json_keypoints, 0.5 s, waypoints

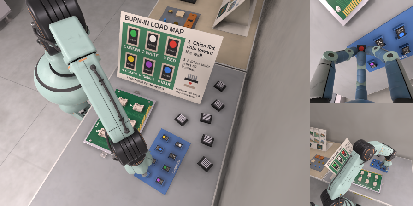R 433 -342 55, 2 0 -100, 96 27 2, 13, tips 0 -17 147, 15 9 147, 8 -4 131. Camera 548 -448 790, -18 44 -88, 95 31 -4
{"arm": {"points": [430.4, -341.7, 174.7, 417.5, -346.5, 54.4, 448.9, -337.9, 55.1], "thumb": [0.0, -16.6, 146.6], "index": [15.1, 8.6, 147.3], "middle": [7.5, -4.5, 130.7]}}

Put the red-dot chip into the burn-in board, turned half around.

{"arm": {"points": [380.4, -310.5, 177.0, 372.9, -309.0, 56.9, 387.8, -322.4, 57.4], "thumb": [0.0, -13.9, 145.5], "index": [12.2, 5.0, 145.7], "middle": [7.7, -4.6, 130.4]}}
